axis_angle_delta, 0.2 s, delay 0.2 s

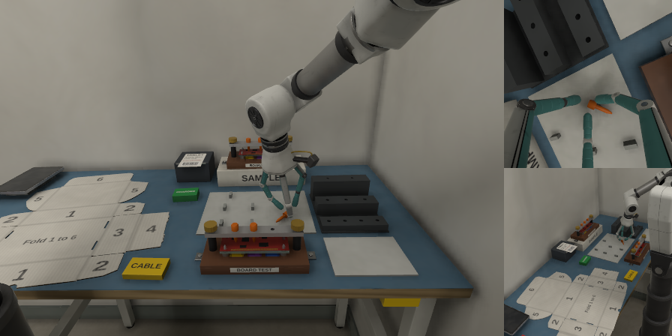R 429 -451 31, 26 -15 -95, -58 77 -28, 28, tips 0 -20 199, 18 10 199, -18 10 199. Base. Camera -218 -435 435, 91 11 -41, 10 -99 -4

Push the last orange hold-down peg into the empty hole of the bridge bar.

position: 0.3 0.0 1.0; rotation: 0.56 0.49 -0.66 20.0; gripper: 2.8; thumb: 0.0 0.0 0.0; index: 0.0 0.0 0.0; middle: 0.0 0.0 0.0
base: 0.0 0.0 0.0
